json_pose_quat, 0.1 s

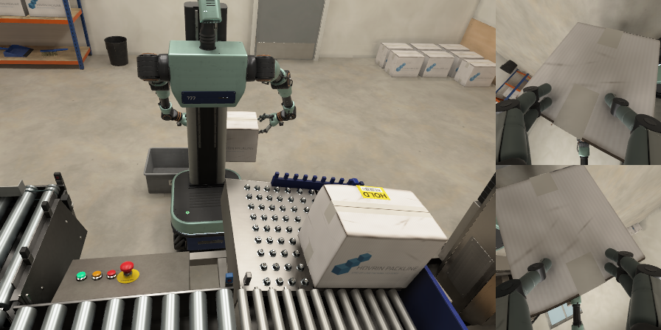R -406 -23 465, -20 85 -49, -92 1 39, 80, tips 0 -49 145, 12 47 147, -12 47 146. L -385 353 463, -39 -67 -63, 90 -15 -40, 79, tips 0 49 145, 12 -48 146, -12 -48 147. Camera 1452 -63 1613, -77 15 -62, 14 99 7
{"right": {"position": [-0.406, -0.023, 0.465], "rotation": [0.215, -0.538, 0.676, 0.455], "gripper": 0.080, "thumb": [0.000, -0.049, 0.145], "index": [0.012, 0.047, 0.147], "middle": [-0.012, 0.047, 0.146]}, "left": {"position": [-0.385, 0.353, 0.463], "rotation": [0.107, 0.634, 0.643, -0.416], "gripper": 0.079, "thumb": [0.000, 0.049, 0.145], "index": [0.012, -0.048, 0.146], "middle": [-0.012, -0.048, 0.147]}}

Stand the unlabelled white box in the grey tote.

{"right": {"position": [-0.409, -0.042, 0.459], "rotation": [0.199, -0.544, 0.679, 0.450], "gripper": 0.078, "thumb": [0.000, -0.048, 0.146], "index": [0.012, 0.047, 0.146], "middle": [-0.012, 0.048, 0.147]}, "left": {"position": [-0.395, 0.300, 0.456], "rotation": [0.121, 0.626, 0.641, -0.428], "gripper": 0.075, "thumb": [0.000, 0.046, 0.146], "index": [0.012, -0.047, 0.146], "middle": [-0.012, -0.045, 0.147]}}
